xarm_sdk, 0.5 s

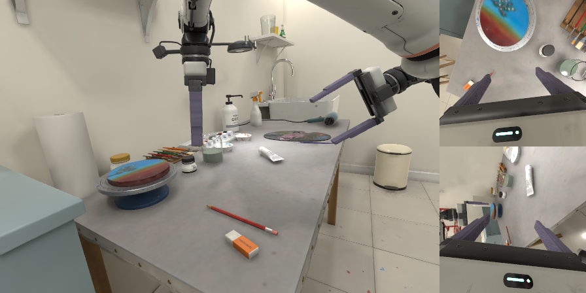R 418 158 149, 24 85 -47, -12 -45 -88, 128. L 423 525 154, 2 8 -100, 99 -14 0, 128. Camera -113 575 261, 95 -18 -26, -21 -97 -8
right.set_servo_cartesian([417.8, 157.8, 149.3, -117.8, 0.0, -15.4])
right.set_gripper_position(850)
left.set_servo_cartesian([422.7, 524.6, 153.9, 179.8, -4.8, 82.0])
left.set_gripper_position(848)

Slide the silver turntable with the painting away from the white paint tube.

finish()
